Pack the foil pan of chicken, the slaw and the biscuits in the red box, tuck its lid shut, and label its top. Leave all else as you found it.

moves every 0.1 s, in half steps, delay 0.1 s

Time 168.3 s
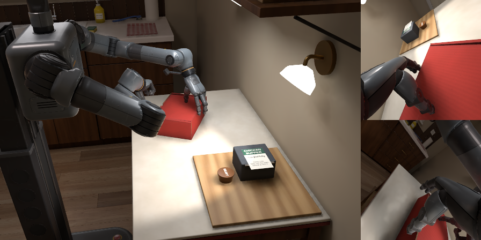C530 R461663584527594521507476597095t517491623i529602624m506605624r487540567e473621465 L513670581500599511443491582096t517511622i528401625m506393625r487460566e418615629

R512490397507498494500t500508500i499489500m500489500 L500494500
R511490395507498494500t500510500m500487500e489484386 L501484498i499506501
R516490399507500494500t500513500i499489500m500488500 L503478499
R526492401507500494500t500514500i499487500m500488500 L504476501t499503500
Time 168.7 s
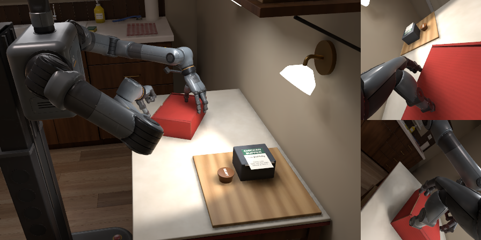C530 R465661562531591527505470595071t517503623i527589624m506592624r487540567e472620442 L513668581500600508443493582093t519508622i528405626m506393625r487460566e418614630

R538494403505498493500t500513500i499487500m500488500 L504478506499498497500t498504500i500499500
R545496406505498493500t500512500i499488500m500488500 L503478508497496497500t498501500i501494499m500504500
R552498411506500496500i500495500m500489500 L502478516498496495500t498499500i501491498m500503500
R559498416507500494500t500502500i500496500m500495500 L499480523496494494500t499496501i501495499m500503500
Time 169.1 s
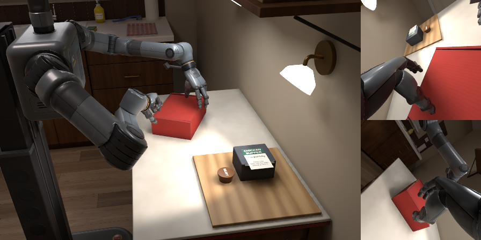C530 R473659541535588532502465594041t517519623i526574625m506577624r487540567e463613418 L514662583502600507442496581095t518511623i528403626m506395625r487460566e418613631

R564500420507498494500t500501500m500496500 L497482529497492492500t499496501
R567502423507498494500t500499500i500499500m500499500 L497486531497490492500t500495501i500503500m500503500
R570502424507500494500t500506499i500497499m500496499r500500498 L496490533495490492500m500505500
R572502425507500494500t500499500i500500501m500499500r500501500 L494492532495490492500t500495500i500504500m500505500
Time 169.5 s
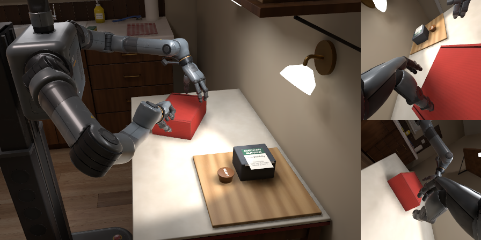C530 R488659524539585537500460592035t517520623i526572624m506572624r487540567e451605402 L513659589508600505436501577090t517506624i528401625m506398624r487460566e413611633

R571502427507500494500t500506500i500497500m500497500r500500499 L496490533497490492500i500503500m500505500
R571502427507500494500t500498501i500502501m500501501r500500501 L497490531497490492500t500498500i500501500m500501500
R573504428507500494500t500500501i500501500 L497490531497492492500t500491501i500505500m500505500r500500499
R573504428507498494500 L494492532497492492500t500495500m500505500r500500501
